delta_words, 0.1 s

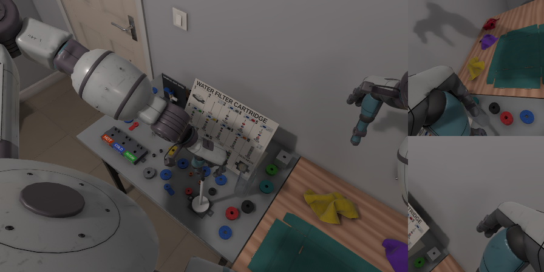R 424 497 437, 0 100 0, 31 0 95, 119, tips 21 -14 152, 30 130 154, 6 130 155. L 50 746 399, -1 100 -3, -100 -1 -2, 12, tips 22 -35 153, 23 -81 155, 9 -54 93. Base. Camera 1063, 4 81 59, 100 -4 0

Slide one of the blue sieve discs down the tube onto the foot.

R right 1 L left 15 down 12 away 9 tipaway 1 cw 3 close 1t500500500i500500500m500500500 B500500500
